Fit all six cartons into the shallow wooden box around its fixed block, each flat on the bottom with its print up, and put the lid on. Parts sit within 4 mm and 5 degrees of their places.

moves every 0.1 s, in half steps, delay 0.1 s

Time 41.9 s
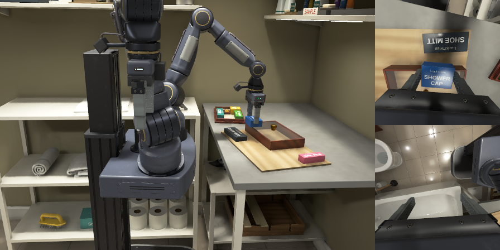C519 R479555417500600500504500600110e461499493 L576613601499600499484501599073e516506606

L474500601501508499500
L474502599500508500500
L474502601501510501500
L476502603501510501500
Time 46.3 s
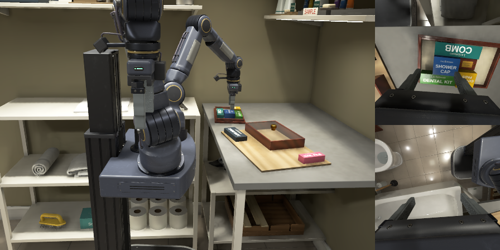C519 R479555417500600500504500600110e461499493 L563615665500600500504500600080e514512625

L540488404500494500500
L540492401500494500500
L540494401500494500500
L542496402500492500500
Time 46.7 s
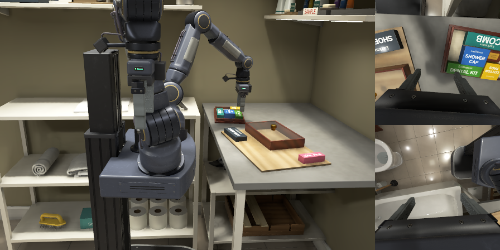C519 R479555417500600500504500600110e461499493 L571612643500600501499499600080e513508618

L540498401499492499500
L540496401497494500500
L541496399499494501500
L542496402500494500500
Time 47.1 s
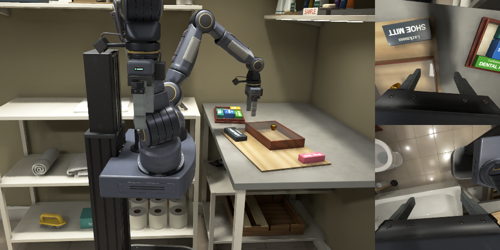C519 R479555417500600500504500600110e461499493 L579612624500600500494500600080e517508612

L541496399499492499500
L540496401499492499500
L539496399500494500500
L540496401500494500500
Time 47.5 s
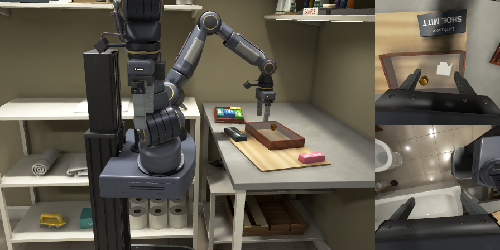C519 R479555417500600500504500600110e461499493 L588611602499600500489500599080e524509604

L540496401499494499500
L542496402499494499500
L540494404499494499500
L540494401500492500500
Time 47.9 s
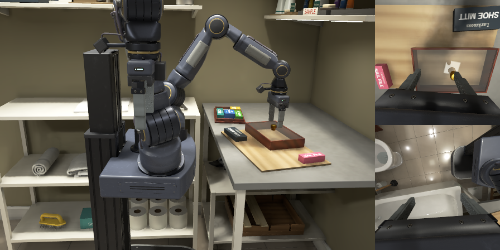C519 R479555417500600500504500600110e461499493 L599610578499600500483500599080e531512593

L540496401500492500500
L540500401499494499500
L539504402499494499500
L540508404499494499500
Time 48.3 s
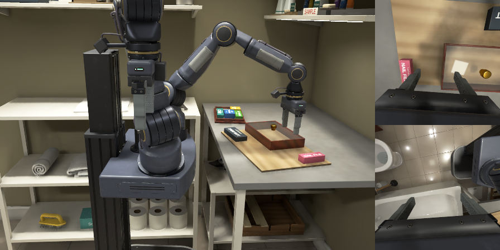C519 R479555417500600500504500600110e461499493 L608610556499600500478500598080e539518580

L536518411501494499500
L531526420500494500500
L525530438499496499500
L516530463
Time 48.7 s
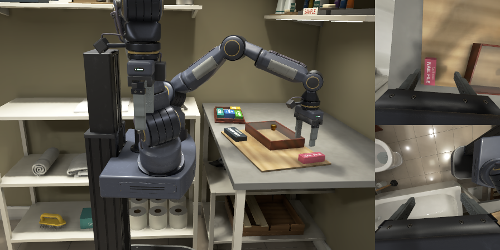C519 R479555417500600500504500600110e461499493 L615614538499600501474499597080e547530567

L508520483499498499500
L503506497
hold
L497498503
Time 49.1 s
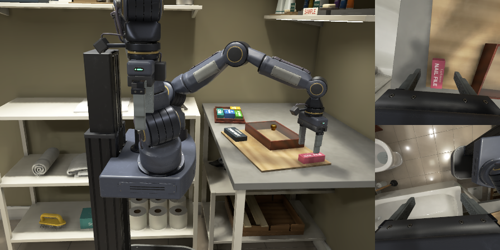C519 R479555417500600500504500600110e461499493 L617618533500600500472500596080e549535563

L497498503500500500466
L499504501
L499512501
L497512503
L497506503
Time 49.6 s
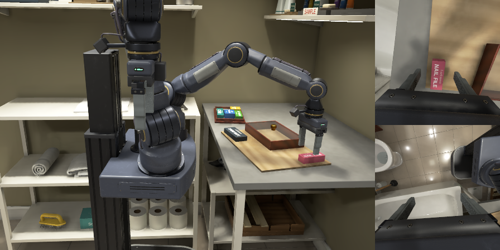C519 R479555417500600500504500600110e461499493 L617620533500600500472500596072e550535563

L499502501
L499504501
L499514501
L497526503
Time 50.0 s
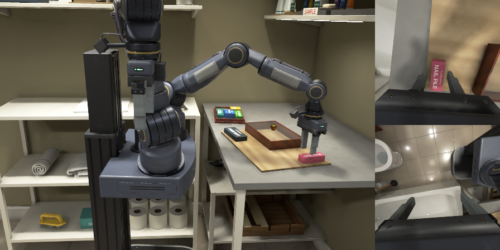C519 R479555417500600500504500600110e461499493 L617621533500600500472500596046e550536563

L497526503
L499518501
L499508501
L499502501
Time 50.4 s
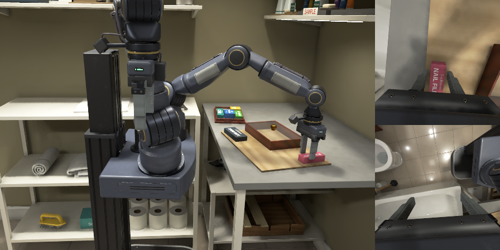C519 R479555417500600500504500600110e461499493 L617627533499600500472500596046e551538563

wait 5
L497498503
hold
hold
hold
L497498503499500499487
hold
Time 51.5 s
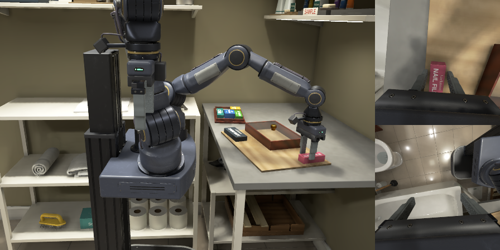C519 R479555417500600500504500600110e461499493 L617627533500600500472500596046e551538563

L499498501500500500500
hold
hold
hold
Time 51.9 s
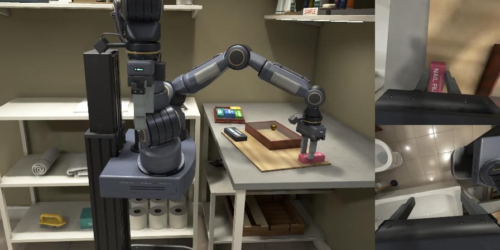C519 R479555417500600500504500600110e461499493 L617627533500600500472500596036e551537563

L497488503
L497468503
L493446513
L481434532500502500500
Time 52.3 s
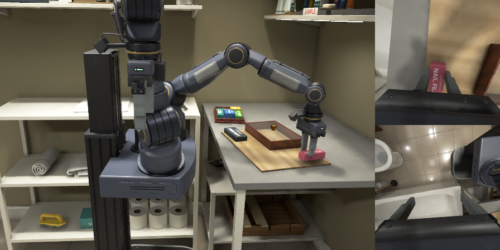C519 R479555417500600500504500600110e461499493 L617622533500600500472500596035e550536563

L468438555500504500500
L458452578500506500500
L453470590500508500500
L448482591500508500500
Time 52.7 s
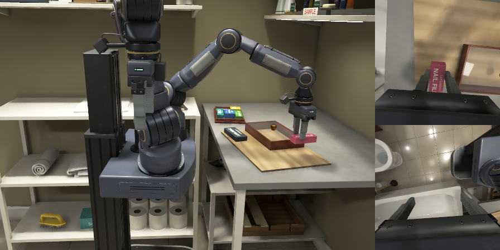C519 R479555417500600500504500600110e461499493 L610611547500600500476500597035e543524572

L447488593500506500500
L448492594501506501500
L450494593501508501500
L448494591500508500500
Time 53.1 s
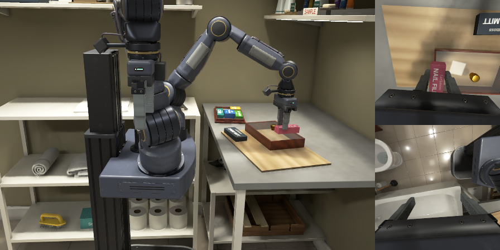C519 R479555417500600500504500600110e461499493 L599609567500600500481500598035e534514585

L448492591500506500500
L450492593501506501500
L450494593501506501500
L448494591500508500500
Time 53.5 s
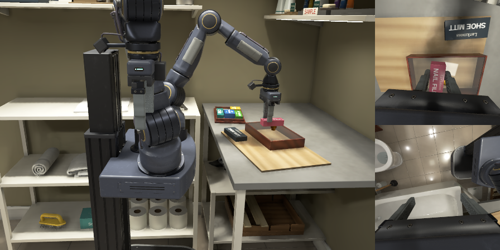C519 R479555417500600500504500600110e461499493 L588607587500600500486500599035e524508597

L448492591500508500500
L448492591501506501500
L448494594501506501500
L448494591500508500500
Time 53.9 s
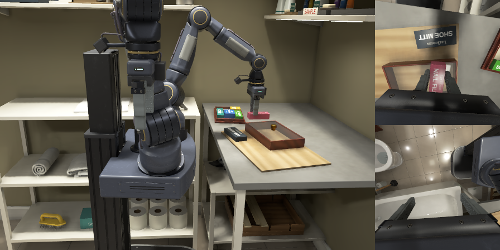C519 R479555417500600500504500600110e461499493 L579606605500600500491500600035e513505607

L448494591500508500500
L448494591500506500500
L450496590501506501500
L451498591501506501500
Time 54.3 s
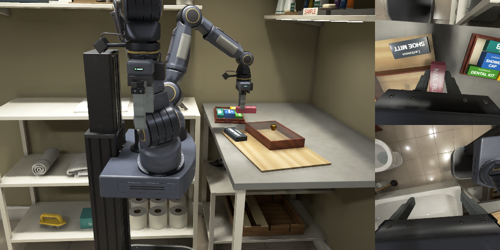C519 R479555417500600500504500600110e461499493 L566605627500600500497500600035e503503614

L451502591500508500500
L450508593500508500500
L452520587501506501500
L458532575501506501500
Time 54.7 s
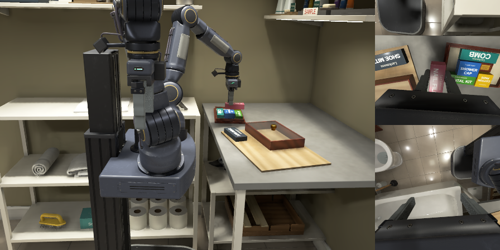C519 R479555417500600500504500600110e461499493 L556607647500600500503500600035e499504618

L464540562
L476540543500502500500
L485532525500502500500
hold
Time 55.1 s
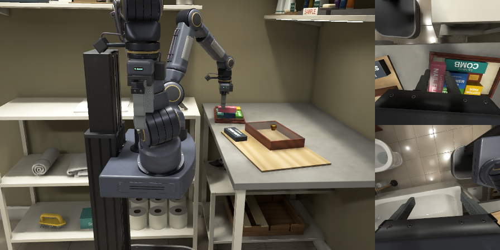C519 R479555417500600500504500600110e461499493 L550614659499600499505501600035e504506621

L497502500
hold
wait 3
L503498497
hold
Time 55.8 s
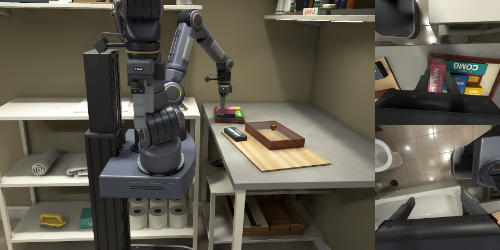C519 R479555417500600500504500600110e461499493 L549616660499600500506500600035e505507621

L500500497
L499500499
hold
L500500500
L500510500501500499500
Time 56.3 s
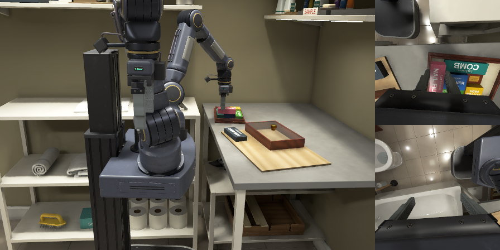C519 R479555417500600500504500600110e461499493 L549616660499600500506500600035e505507621

L500522500
L500532500
L500536500e530512503
L499530499
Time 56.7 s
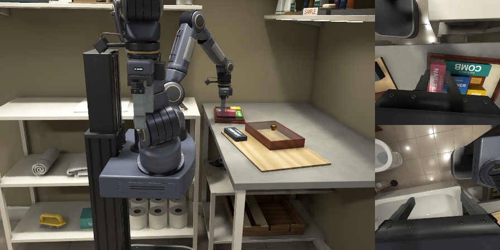C519 R479555417500600500504500600110e461499493 L550621660500600500506500600035e508508622

L499520499
L497510500
hold
hold
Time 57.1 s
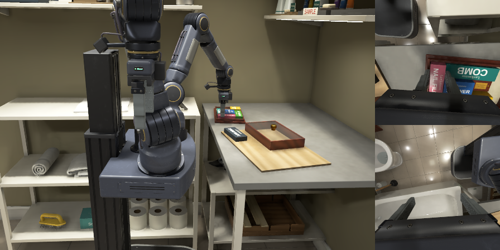C519 R479555417500600500504500600110e461499493 L549626660500600500506500600035e511510623

hold
L500500500500500500530
hold
hold
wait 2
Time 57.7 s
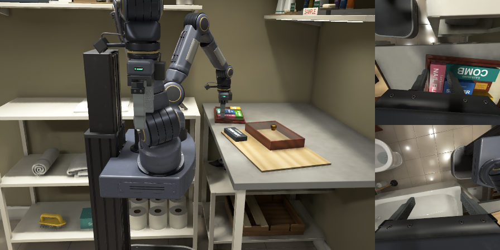C519 R479555417500600500504500600110e461499493 L549626660500600500506500600054e512510623

L499498499
L500488497
L500468497500502500500
L501458484500510500500
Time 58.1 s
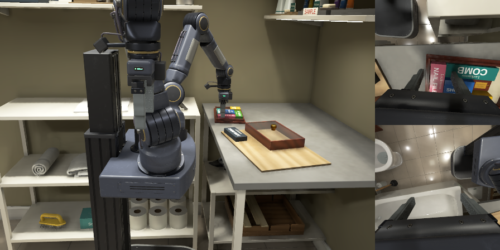C519 R479555417500600500504500600110e461499493 L550624660500600500506500600065e511509622

L504466460500522500500
L506482443500532500500
L509488435500538500500
L510492436500538500500
